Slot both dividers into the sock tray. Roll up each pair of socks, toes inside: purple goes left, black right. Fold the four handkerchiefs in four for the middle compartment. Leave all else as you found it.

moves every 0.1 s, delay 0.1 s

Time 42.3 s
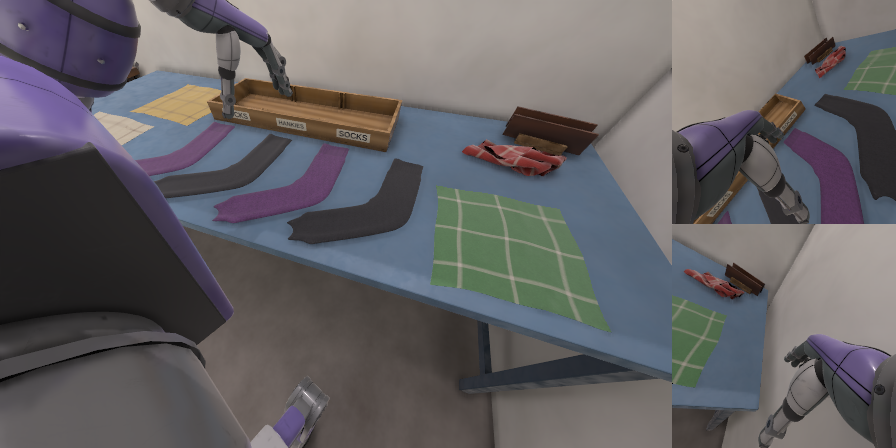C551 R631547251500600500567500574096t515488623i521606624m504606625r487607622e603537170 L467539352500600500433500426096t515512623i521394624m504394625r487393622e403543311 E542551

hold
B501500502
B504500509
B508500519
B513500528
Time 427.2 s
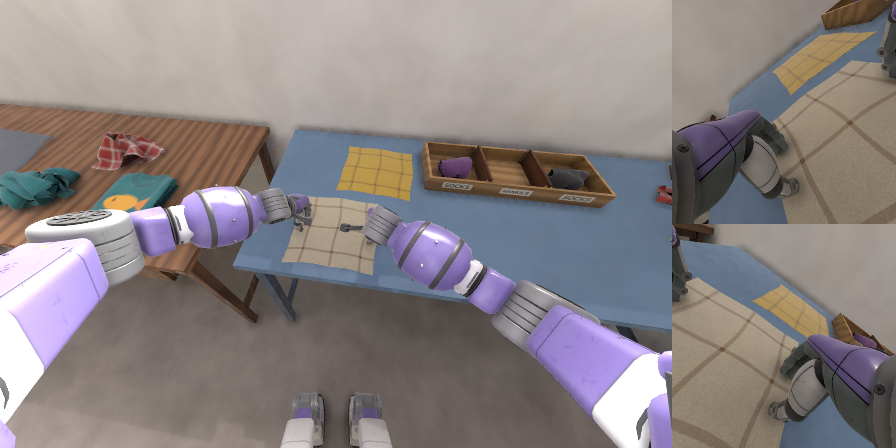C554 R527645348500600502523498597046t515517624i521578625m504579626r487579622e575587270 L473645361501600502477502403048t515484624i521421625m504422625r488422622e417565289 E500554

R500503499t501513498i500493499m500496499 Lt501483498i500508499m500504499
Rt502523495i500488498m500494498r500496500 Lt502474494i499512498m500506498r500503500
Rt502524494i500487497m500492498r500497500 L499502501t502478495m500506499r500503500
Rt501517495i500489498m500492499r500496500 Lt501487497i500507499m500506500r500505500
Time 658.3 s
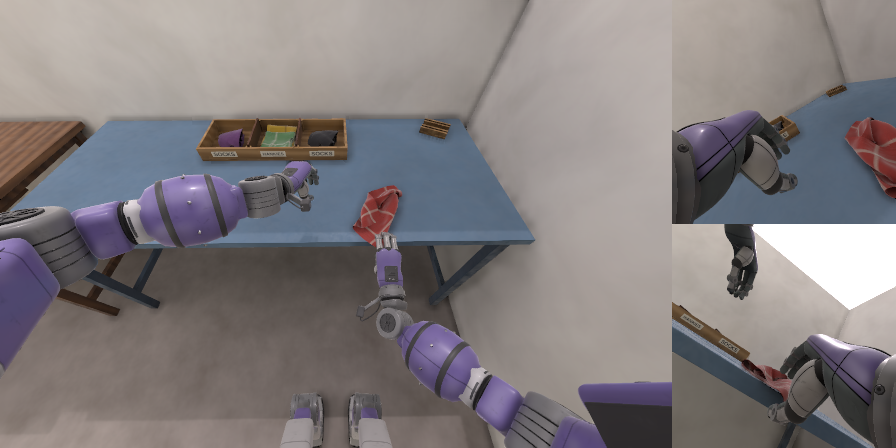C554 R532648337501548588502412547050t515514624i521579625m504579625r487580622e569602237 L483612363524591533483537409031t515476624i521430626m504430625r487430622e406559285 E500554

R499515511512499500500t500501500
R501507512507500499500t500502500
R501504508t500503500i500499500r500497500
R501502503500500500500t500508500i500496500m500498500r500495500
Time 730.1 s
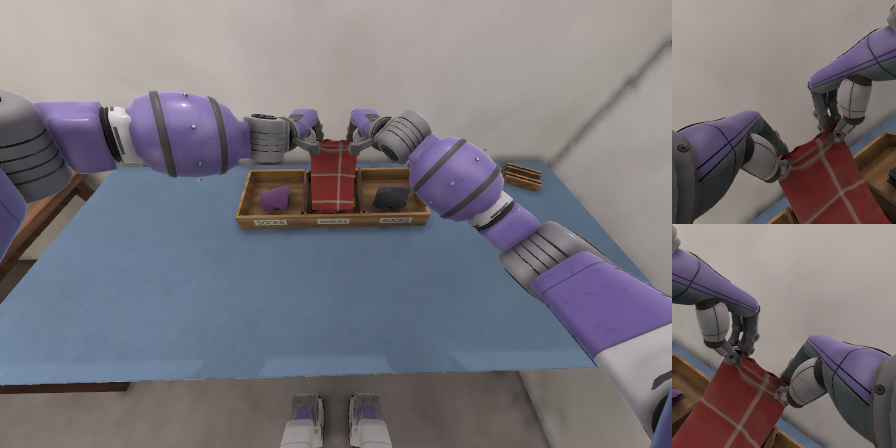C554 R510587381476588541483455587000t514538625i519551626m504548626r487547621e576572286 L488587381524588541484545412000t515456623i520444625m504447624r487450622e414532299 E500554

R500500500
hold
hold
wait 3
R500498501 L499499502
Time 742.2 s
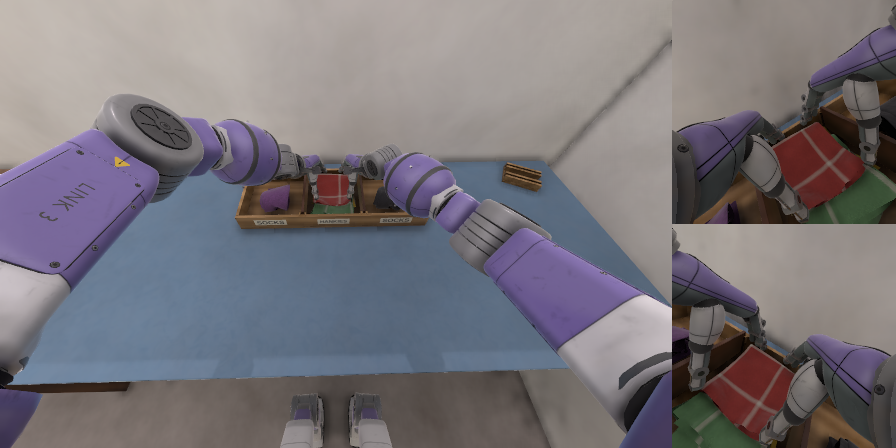C554 R508628388475597508483488598096t515489623i521603625m504605625r487606622e556568295 L486628388525597508483512402096t515511623i521398625m503395625r487394622e445541307 E500554

R499508503499500499500 L501508504e498522495
R500511502 L499512502e498525493
R500514502 L498515502e503526492
R500518500 L499518500e508526493
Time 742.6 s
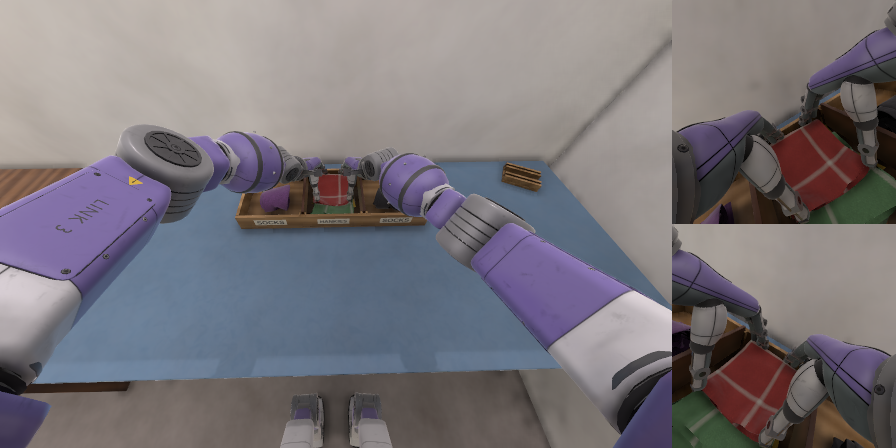C554 R508632389476597507483489598096t515489623i522604625m504605625r487606622e552568296 L487632389525597507484512402096t515511623i521397625m503395625r487394622e444549305 E500554

R499515501 L500515501500501500500e510523493
R500511501 L500512501e510518494
R500509500 L500510500e509513495
Le505506497
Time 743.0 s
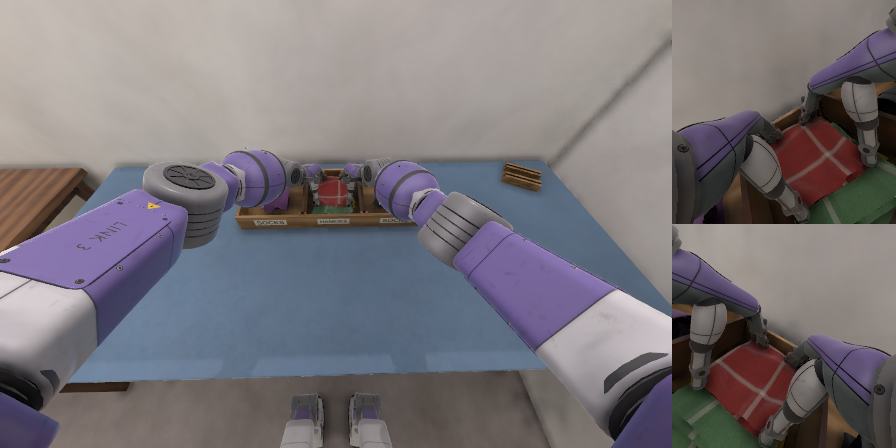C554 R508639389476597506483489598096t515489623i521604625m504605625r487606622e545567296 L487639389525597506483511402096t515511623i521397625m503395625r487394622e448558301 E500554

L500502500
hold
R500501500
hold
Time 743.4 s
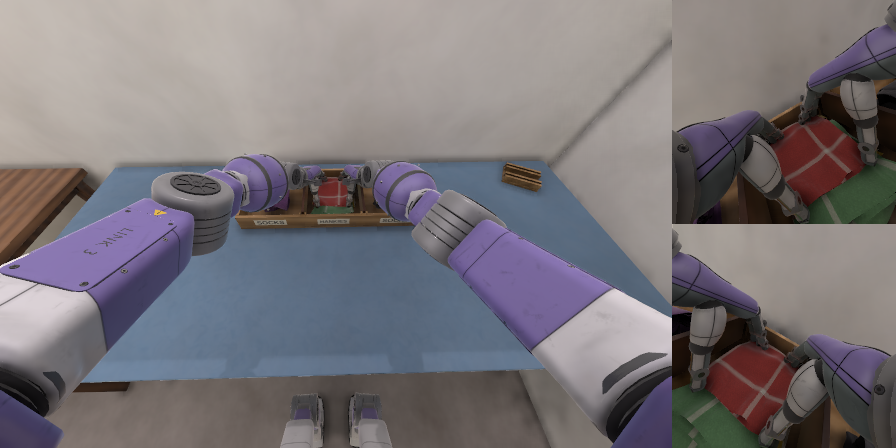C554 R508639389476597507483489598096t515489623i521604625m504605625r487606622e543566297 L487640389525597507483511402096t515512623i521397625m503395625r487394622e450560301 E500554

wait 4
Lt500499500
hold
Rt500501500
hold
R500499500 L500498500
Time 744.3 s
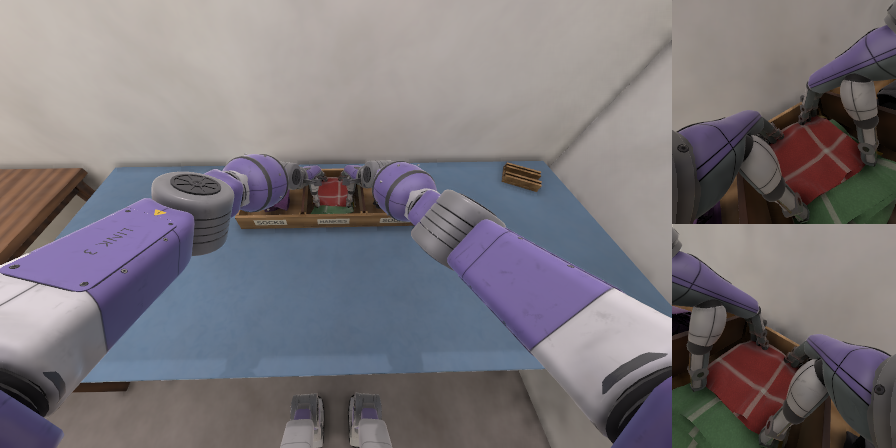C554 R508639389476597507483489598096t515489623i521604625m504605625r487606622e543566297 L487640389525597507483511402096t515511623i521397625m503395625r487394622e450560301 E500554

R500492500 L500491500
R500484500 L500483500
R501476499500500501500 L500476499500500501500t500501500e483470510
R501471498t500499500 L500471498499499501500e480469508
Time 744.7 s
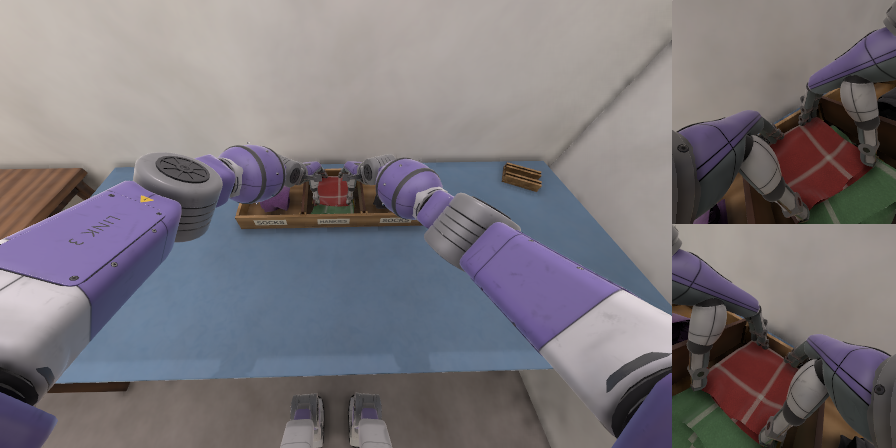C554 R508633389476597507483489598096t515489623i521604625m504605625r487606622e551568296 L487633389524597507483512402096t515511623i521397625m503395625r487394622e444551304 E500554

R501469498 L500469498e479474505
R501470496e523494500 L499469496e477478502
R503471490501500500500e529497496 L498471489501500500500e470481498
R505476482503500500500e533502490 L496475482502500500500i500498499e464487493
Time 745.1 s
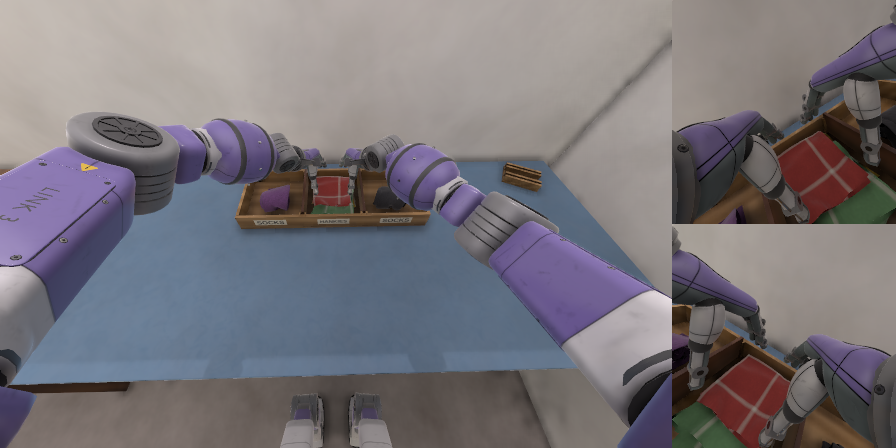C554 R509620387476597508483488598096t515488623i521604625m504605625r487606622e563566295 L486620387524597507484511402096t515512623i521397625m503395625r487394622e433541305 E500554

R506482476503500500500e534507486 L494480476503500500500e462494490
R507483473504500501500 L494482473504501500500e463496487
R507486472504499501500 L494486472504501500500e467499486
R507484473504499500500m500501500r500501500 L494485472504500500500m501499500r501499500
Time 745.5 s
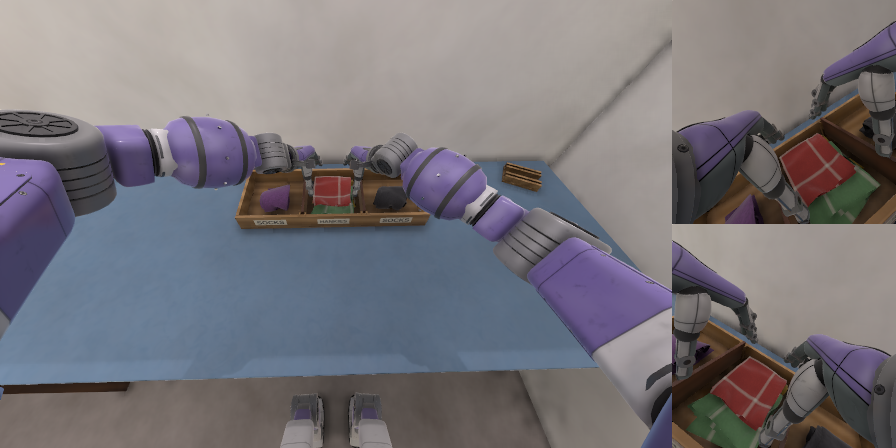C554 R512612376476596514483482597096t515488623i521604625m504605625r487606622e577569288 L483612376523596513484517403096t515512623i521399626m503395625r487394622e417539299 E500554

R508486472503500500500 L494486472504500500500
R508485472503500500500 L494485472504501499500
R507485472503499500500 L494486472503501500500
R507485473504499500500t500499500i500502499 L493487472503500500500
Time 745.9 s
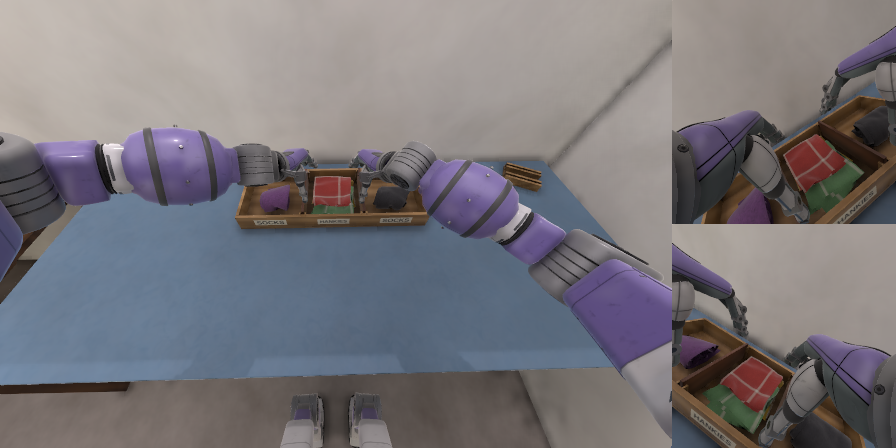C554 R515606365476595519483477596096t515488623i521604625m504606625r487607622e585571282 L481606365524595519484523404096t515512623i521399626m504394625r488393622e408540294 E500554

R509487473504500500500 L493486473503500500500e480496484
R511488473503500500500 L491488473503501500500e481495484
R513489474503500501500 L489489473504501500500e480497482
R515491474503500500500i500504499 L486491473503500500500
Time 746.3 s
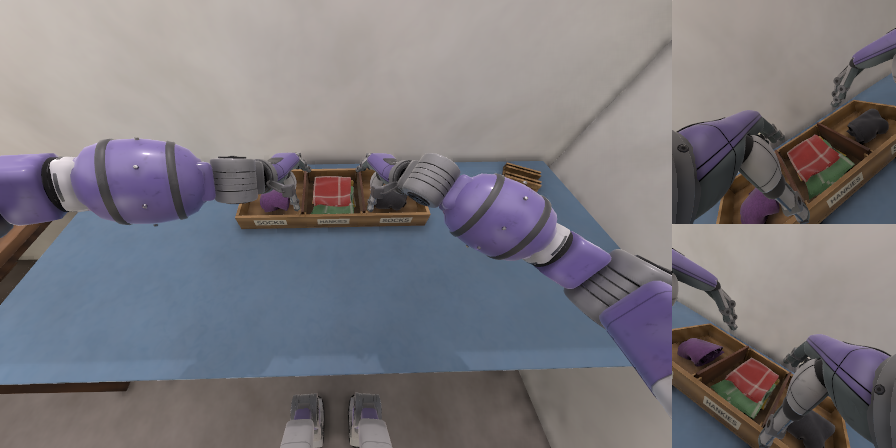C554 R520600352475594525483470594096t515487623i521602625m504606625r487607622e597570271 L476599352524594525483529406096t515512623i521399626m504394625r488393622e396538284 E500554

R516491474503500500500 L484491474503500500500
R517491474503500500500 L484491474503500500500
R517493474503499500500 L484493474503500500500
R518492474503499500500e523484476 L484492474503500500500
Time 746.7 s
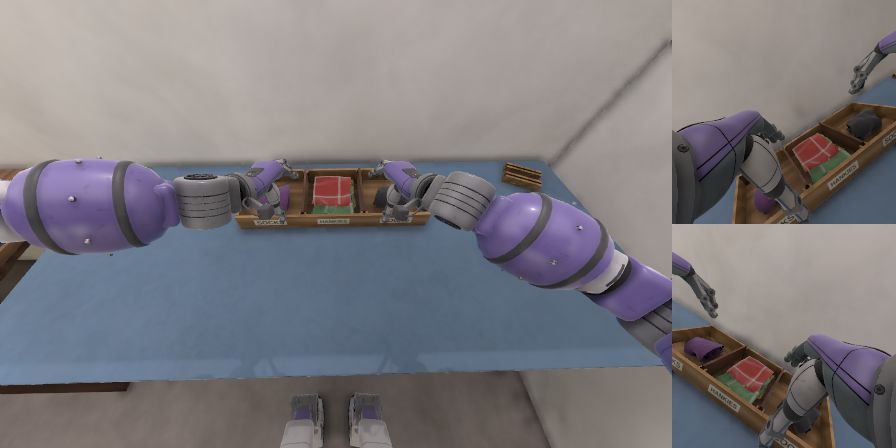C554 R528595340475592530483465592096t515488623i521606624m504606625r487607622e607567261 L469595340524592530484534407096t515512623i521399626m504394625r488393622e387538273 E500554

R518493474503500500500e522481476 L484492474503500500500
R517492476503500500500 L484493475503500500500
R516493477503500500500 L485493476503500500500
R515494478502500500500 L486493478502500500500
